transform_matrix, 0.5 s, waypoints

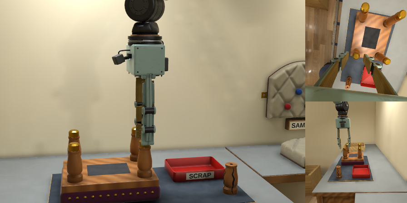R 728 -396 995, 0 1 -100, 5 -100 -1, 64. Base. Camera 896 626 1268, -18 -97 -18, -98 18 1
matrix: 0.999 0.053 0.004 0.728 0.053 -0.999 0.010 -0.396 0.005 -0.010 -1.000 0.995; gripper: 0.064
base: 0.000 0.000 0.000

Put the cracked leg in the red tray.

matrix: 0.979 0.149 0.138 0.672 0.111 -0.961 0.253 -0.393 0.171 -0.233 -0.957 1.006
